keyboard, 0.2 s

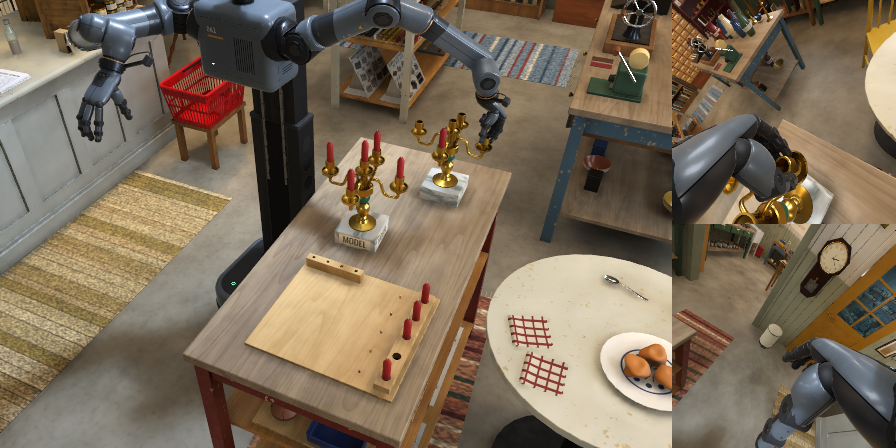R -575 781 1358, 0 100 0, -49 0 -87, 96, tips 17 -13 122, 29 106 123, 6 107 125, -18 107 121. L 460 964 1598, -25 96 -16, -72 -29 -63, 21, tips 17 -28 123, 25 -65 124, 6 -65 125, -14 -42 57. Base. Camera 1205, 0 63 78, 100 0 0

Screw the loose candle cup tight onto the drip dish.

L> x15 thumb -1 5 1 index 0 -1 1 middle 0 -1 0
